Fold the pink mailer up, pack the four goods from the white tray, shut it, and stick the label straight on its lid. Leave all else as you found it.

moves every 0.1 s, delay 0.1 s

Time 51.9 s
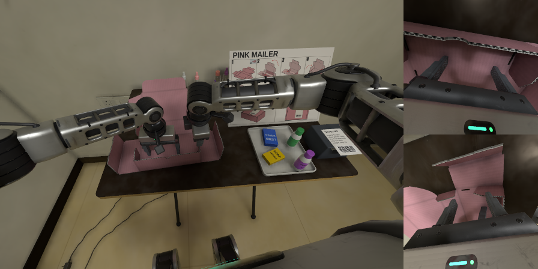C550 R498610340495596529517529406066e572547315 L466628333500600502400500491099e415557283 E488550

L499472495
L500450500501499499500e487474502
L498446501501499500460
L487452505504499501460
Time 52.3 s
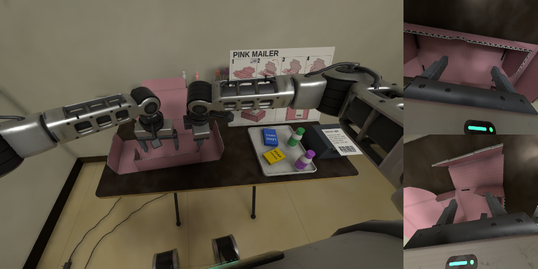C550 R499610339495596528517529406066e572546315 L465617331500600502400500491100e412551283 E488550

L475460510506498501460
L463475516507497501460
L457490523507497501460
L460501532508498501479
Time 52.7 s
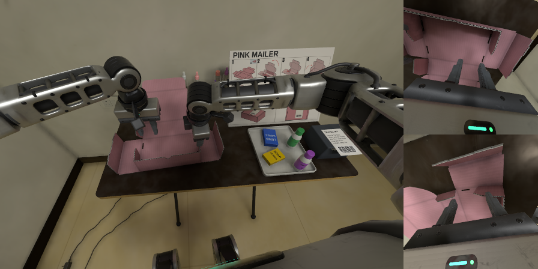C550 R499610340495596528517529406066e572547315 L456600335498600510401500488020e404543280 E488550

L468507541508498501500
L476513546508497501500
L483515545507497501500e517504511
L491510529505499501500e513501509
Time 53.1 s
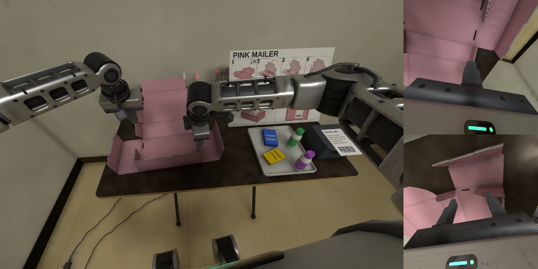C550 R499610339495596528517529406066e572547314 L441602351497598521401500484000e404544279 E488550

L498504511
hold
hold
hold
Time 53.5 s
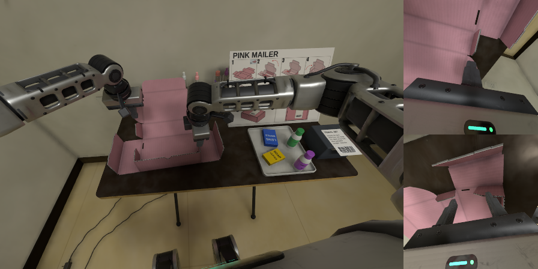C550 R499611340495596528517529406066e572547315 L439604358496597525401500483000e407544281 E488550

hold
L500502501
hold
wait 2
L500509500
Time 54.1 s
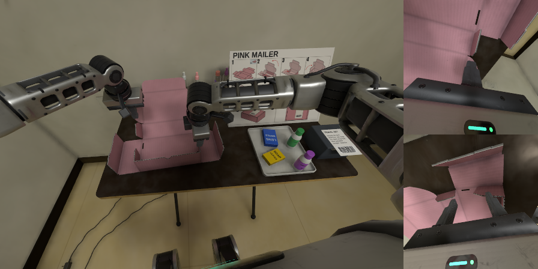C550 R499611339495596528517529406066e572547314 L439605358496597525401500483000e407544281 E488550

L500516499
L499515499
L500509498
L502504490
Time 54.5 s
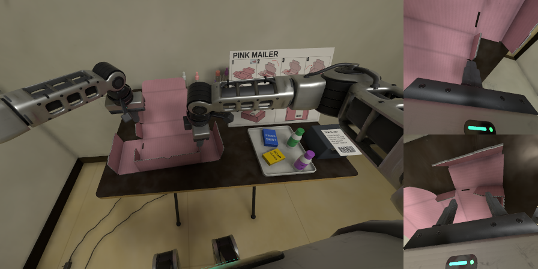C550 R499611339495596528517529406066e572547314 L439609358496597525401500483000e407547281 E488550

L503500480
L503502475497500499500
L504505475495500499500
L504508475494500499500
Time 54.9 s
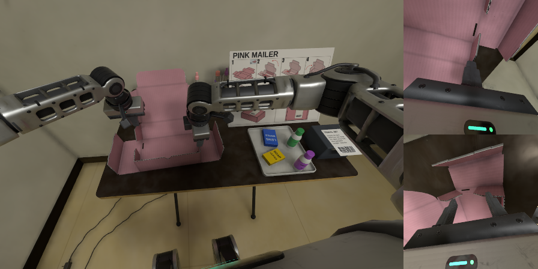C550 R499611340495596529517529406066e572547315 L440609351496597525401500483000e403547278 E488550

R501507501500501500500 L504511476493500499500
R500509501495501500500 L504513477493500499500e496503496
R500512500490500499500 L504514480494500499500e497502497
R500514500488500498500 L502510488
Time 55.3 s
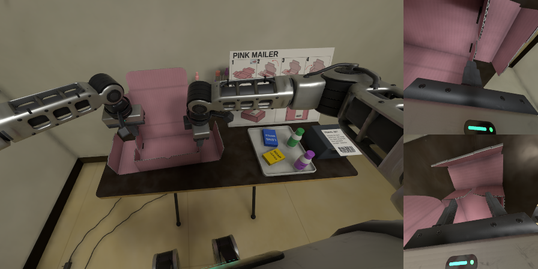C550 R499611340495597525516525405066e572547315 L442612341497599517401500483000e400548275 E488550

R500515499487500497500 L501505495498500500500
R500516498487500497500
R500516498488501498500 L499500499
R500515498493501499500 L495485498501500500500
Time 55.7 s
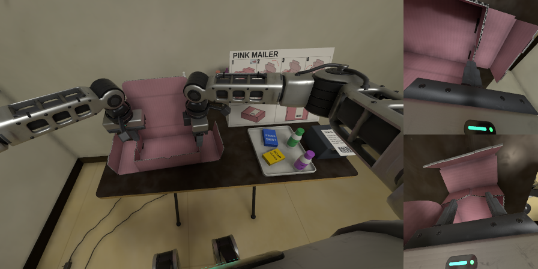C550 R498613340499600505518505402065e567548315 L442614338498599514401500483000e399548275 E488550

R501513498498500499500 L488469498504500499500
R501513498 L474473498506500499500
L460488496505500500530
L454498494505500500500
